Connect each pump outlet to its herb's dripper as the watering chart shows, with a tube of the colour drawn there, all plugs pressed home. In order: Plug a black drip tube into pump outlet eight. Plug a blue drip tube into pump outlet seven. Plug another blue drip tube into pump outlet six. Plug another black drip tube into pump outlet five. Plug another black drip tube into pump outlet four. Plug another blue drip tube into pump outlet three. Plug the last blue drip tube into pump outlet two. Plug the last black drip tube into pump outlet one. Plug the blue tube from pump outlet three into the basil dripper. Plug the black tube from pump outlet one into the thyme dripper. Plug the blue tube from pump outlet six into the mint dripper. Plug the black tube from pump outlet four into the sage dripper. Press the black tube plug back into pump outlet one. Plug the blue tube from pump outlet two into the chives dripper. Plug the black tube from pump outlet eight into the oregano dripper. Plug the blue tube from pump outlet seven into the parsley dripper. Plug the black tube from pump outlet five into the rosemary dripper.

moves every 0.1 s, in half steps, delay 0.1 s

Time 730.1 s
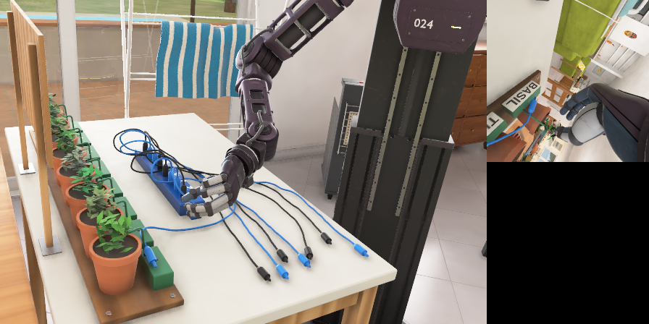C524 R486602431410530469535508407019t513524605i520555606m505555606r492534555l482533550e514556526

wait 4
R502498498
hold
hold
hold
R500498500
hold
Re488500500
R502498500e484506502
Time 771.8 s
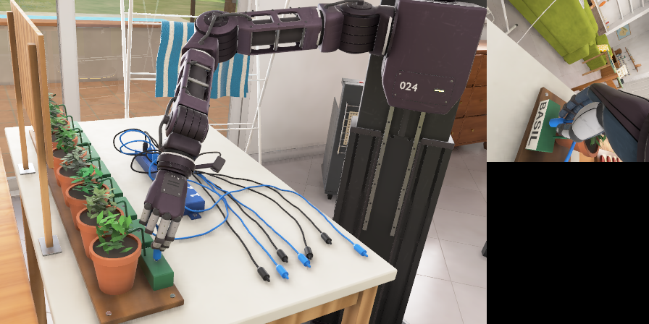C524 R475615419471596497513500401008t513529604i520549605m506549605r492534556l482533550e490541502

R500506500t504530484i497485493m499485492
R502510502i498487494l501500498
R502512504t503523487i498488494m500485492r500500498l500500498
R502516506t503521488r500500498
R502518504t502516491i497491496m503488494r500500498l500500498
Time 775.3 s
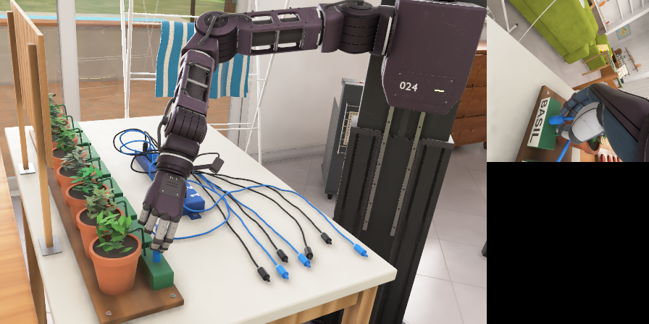C524 R475616420471596496513500401016t513526604i520554605m505554605r491534552l482533549e490541502

R556446512m500499500r500500502
R560430516502500500500i500499500
R556420522504500498500
R554416526504500498500
R560420532r500499501
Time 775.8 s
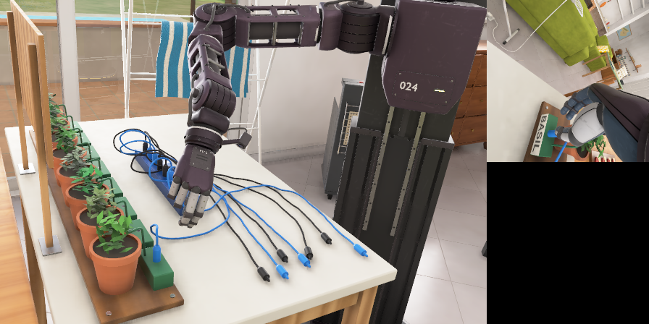C524 R487602423471596498513502401019t513524604i520555605m505555605r491534555l482533550e488537509

R572436539
R582452543500500500500
R588468545498500500500
R588480547498500500500
R582488545498500500500
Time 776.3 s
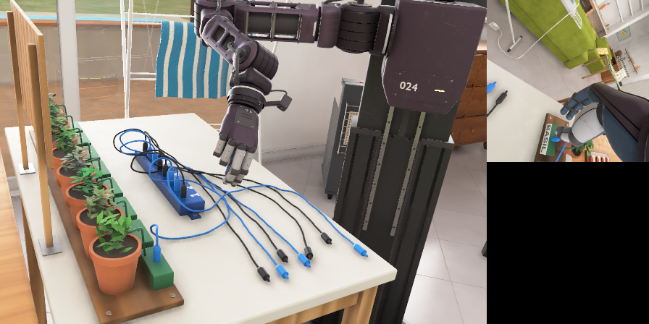C524 R507586434471596497512501401019t513524604i520555605m505555605r491533556l482533550e488534518

R570492539
R550496526
R526500512
hold
R502500500500498500500
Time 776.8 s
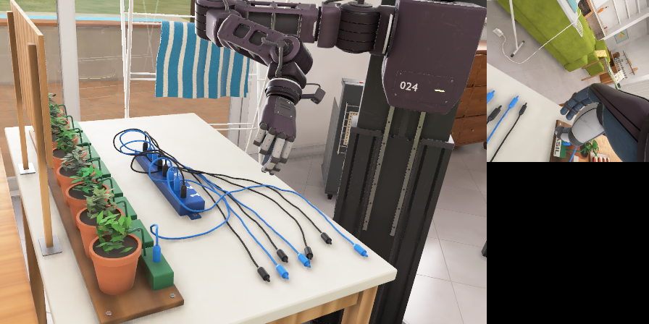C524 R519585441470595496512500401019t513524604i520555605m505555605r491533556l482533550e488534518

hold
hold
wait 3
R504502498
hold
hold
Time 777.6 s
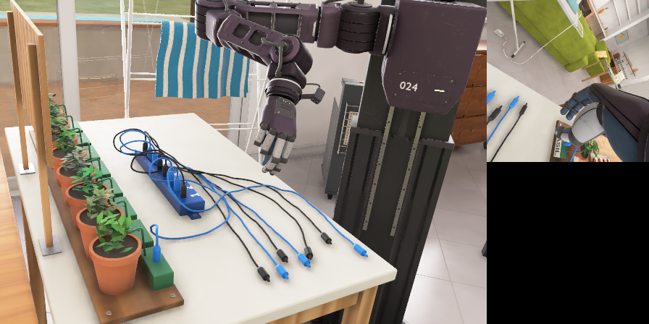C524 R519585441471596496513500401019t513524604i520555605m505555605r491533556l482533550e488534518

hold
R502498500
R502492500e498488500
R502480500e500474502
R502464500e500460502
R502452500e500452502
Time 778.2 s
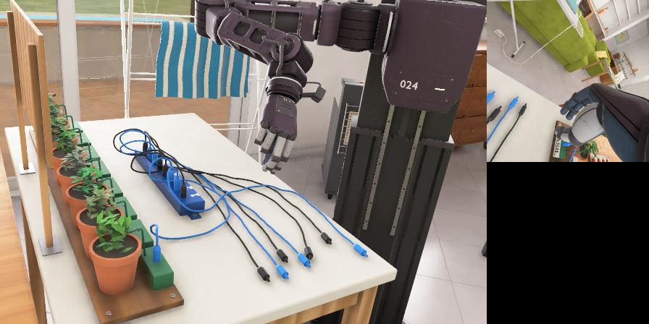C524 R519582440471595496513500401019t513524604i520555605m505555605r491533556l482533550e488530518

R502440500e500450504
R502444500e500454504
R502452500e500456502
R502458500e500458502
R502458500e500460502
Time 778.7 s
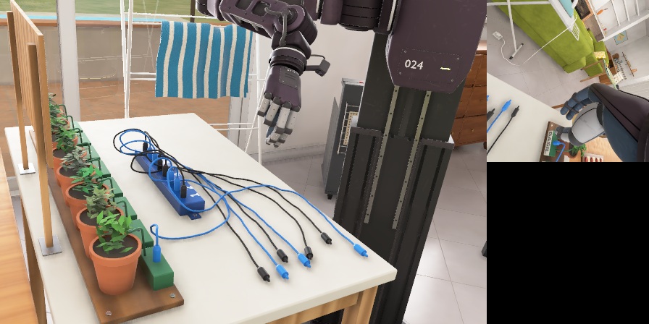C524 R519570441471596496513500401019t513524604i520555605m505555605r491533556l482533550e488520518

R502460500e500462502
R502464500e500464502
R502468500e500466500
R502466500e500466500
R504466500e502466502
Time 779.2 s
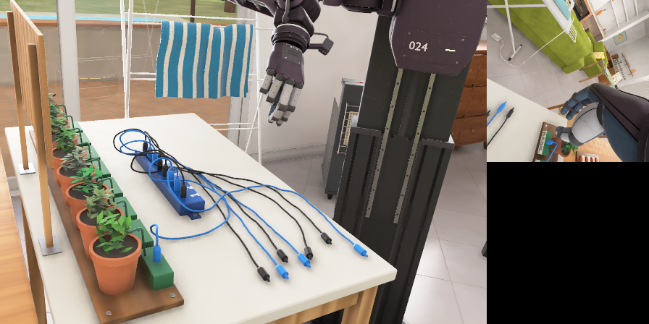C524 R519561441471595496513500401019t513524604i520555605m505555605r491533556l482533550e488510518

R504466500e502466502
R502468498e500466500
R502476498e500468500
R502488500e500480500
hold
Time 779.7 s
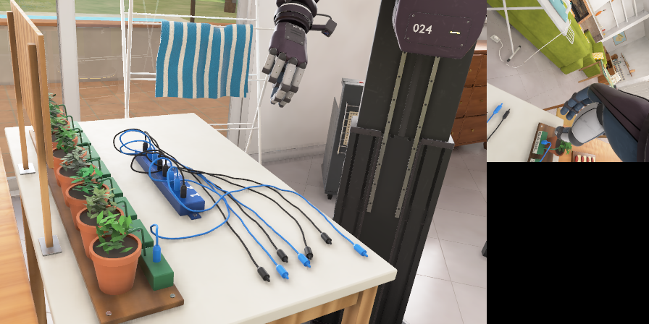C524 R519553440471596496513500401019t513524604i520555605m505555605r491533556l482533550e488502518

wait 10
Re502514502
Re502514502
Re502514502
Re502514502
Re502514502
Re502514502
Re502514502
R508510506500498496500
R518526516500496490500
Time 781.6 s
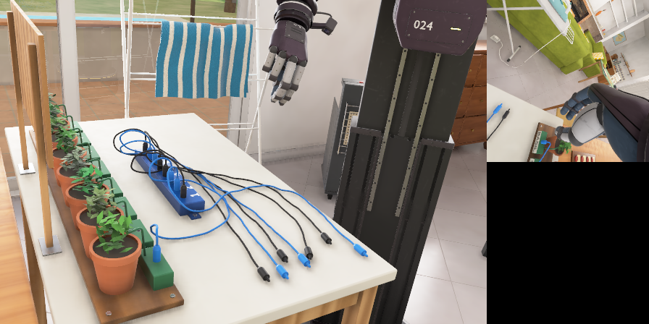C524 R519553441471596496513500401019t513524604i520555605m505555605r491533556l482533550e488501518

R530544524498490484500
R544560526498486476500
R554564518500484470500
R560560508502482466500
R560556500504484464500
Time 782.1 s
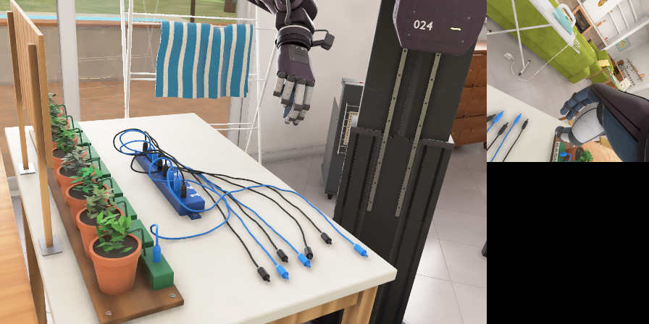C524 R528564445487599494521497402019t513524604i520555605m505555605r491533556l482533550e488503521

R558554500506486462500e504532486
R554554504510492462500e522616530
R550556510514500464500e553686564
R548566522518514464500
R538578538524530464500
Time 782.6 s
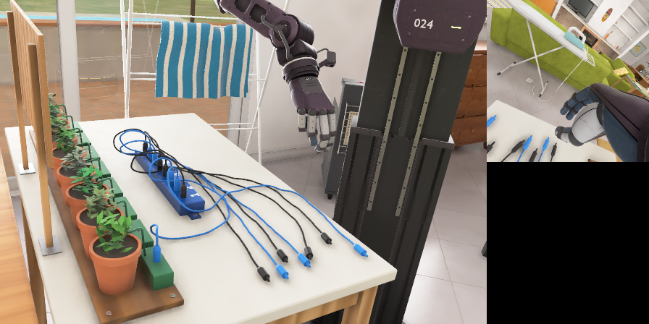C524 R542575445512599498532494405019t513524604i520555605m505555605r491533556l482533550e489514518

R522582552526546470500
R510574556524556480500
R508552546516552494500
R510532528510542502500
R510526522508538506500
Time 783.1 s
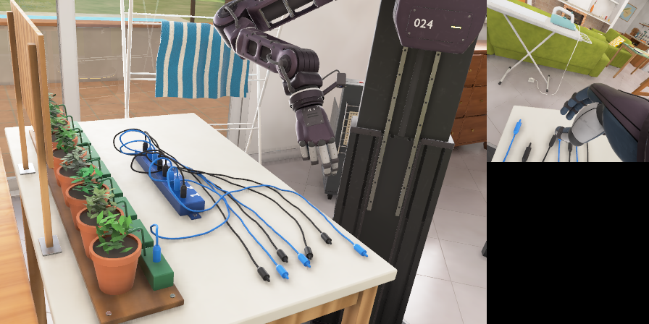C524 R549590454530595505499506400019t513524604i520555605m505555605r491533556l482533550e502541533

R508526524506538506500
R506524524506538508500
R504524526504540508500
R504524524504540508500
R506524524504538508500
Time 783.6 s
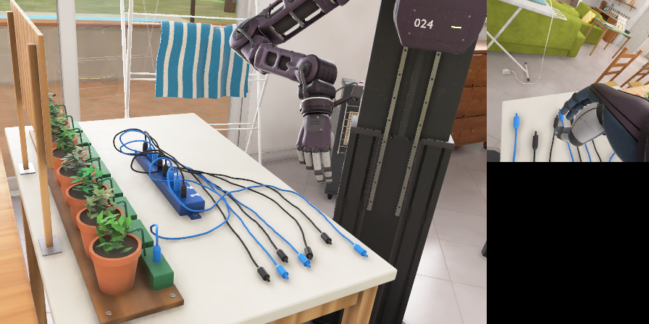C524 R549597460527596501466510407019t513524604i520555605m505555605r491533556l482533550e514551542

R506526522504538510500
R504526522502538510500
R504526522502540510500
R504526522500538510500
R506528520500538510500e590532531
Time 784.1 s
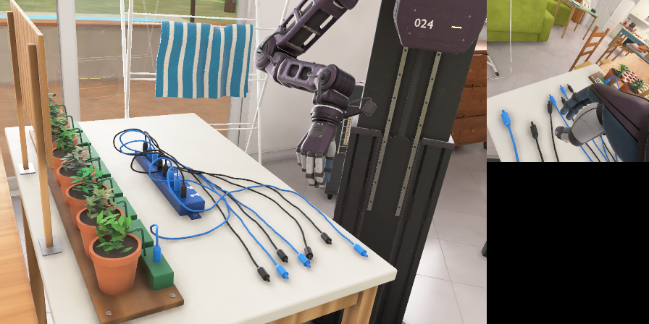C524 R550603466519598495436508424019t513524604i520555605m505555605r491533556l482533550e531560549

R506530518500538510500e606530531
R508534516500540510500e618528527
R510536514498538510500e616522517
R510538508498538510500e608518505
R512540502498538510500e592516491
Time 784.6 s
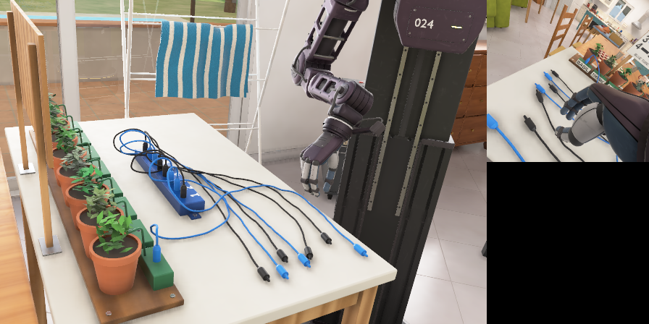C524 R551611470508599489414502449019t513524604i520555605m505555605r491533556l482533550e558566554

R514538496498536510500e574514479
R514536492498530510500
R512532490498524506500e534512474
R508530486498516504500e512512474
R506524488
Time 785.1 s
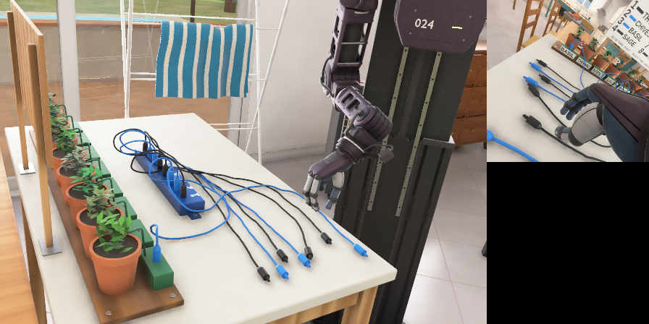C524 R553620469498599487404495474019t513524604i520555605m505555605r491533556l482533550e570570549

hold
hold
hold
R504508486500498500500
R510516474500496500500
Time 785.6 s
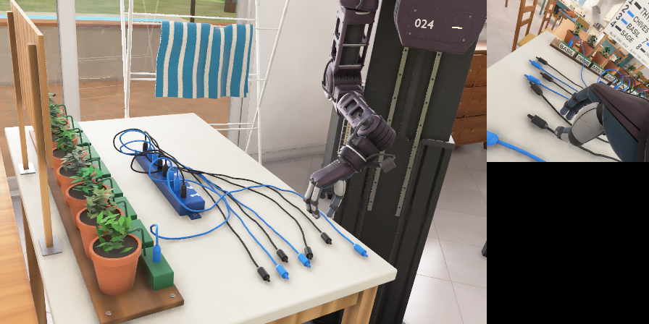C524 R554623468498599486403494475019t513524604i520555605m505555605r491533556l482533550e570570547

R512526466498494500500
R512532466498494500500
R510534476498496500500
R506532488
R502524496500498500500
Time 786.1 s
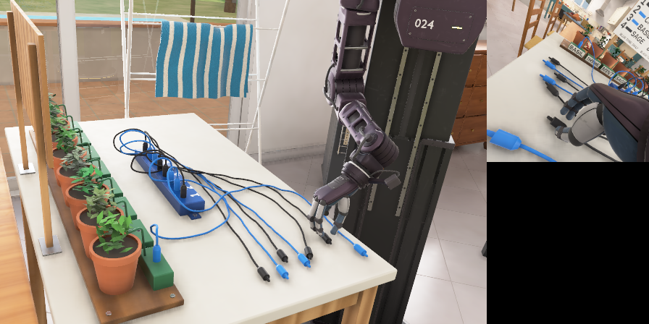C524 R556630462498599485404494472019t513524604i520555605m505555605r491533556l482533550e571572541

R500516500
R500510500
hold
hold
Rt500503501i500495500m500495500
hold
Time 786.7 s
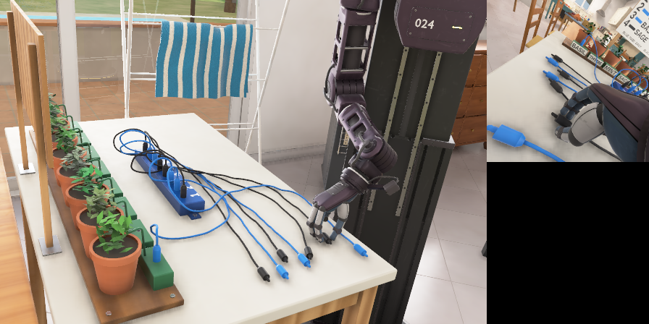C524 R556632461498599485404494471018t513524604i520555605m506555605r491533556l482533550e570573540

Rt500504500
Rt502517494i499492497m499492496r500500499l500500499
Rt502524491i498489496m499489495r500500497l501500498
Rt502520493i498491497m499491496
Rt502520492i498490496m500491496l501501498
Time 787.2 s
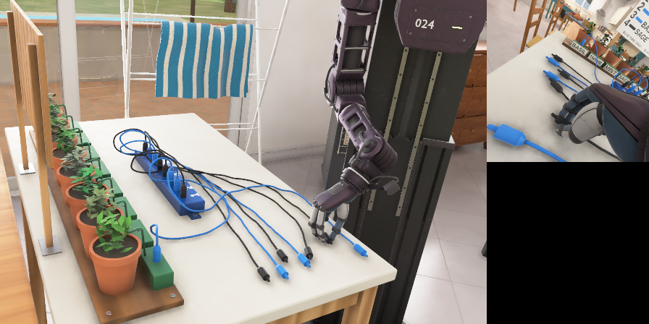C524 R556632461499599485404494471009t513528604i520549605m505549605r491533554l482533549e570573540

Rt502519493i499491497r500500498l501500498
R500502500t501517494i499492497m500493497r500500498
R500498500t501514495i499493498m499494497r500500498l500500498
R500490500t500511496i499495498m499495498r500500498l500500498
R500478502t500507498i500497499m500497499r500500498
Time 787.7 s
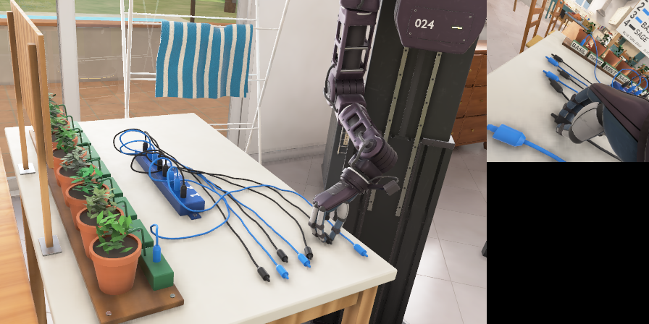C524 R556632462498599485404494471009t513528604i520549605m505549605r492533551l483533546e570573540

R500468504t500504499i500498499m500498499r500501498l500501499
R500458504t500505499e494494514
R498454504t500506498
R500454506t500508498i499497499m500497499r500501499
R500460504t500509497i499496499m500496498l500501499
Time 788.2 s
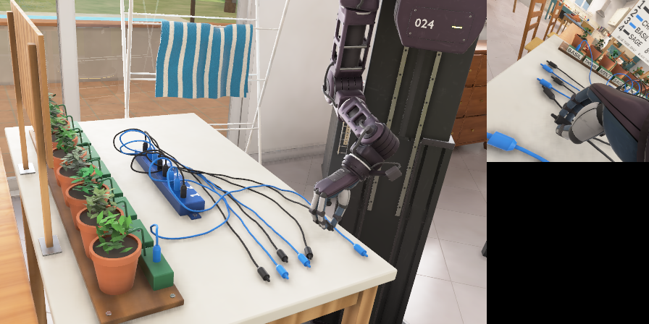C524 R556623463498599485404494471011t512527604i520550605m505550605r492534549l482534544e570571544

R502474502t501511497i499495499m500495498
Rm499494498r500501499
hold
Rt501509497l500500499
Rt501508498i500496499m500496498
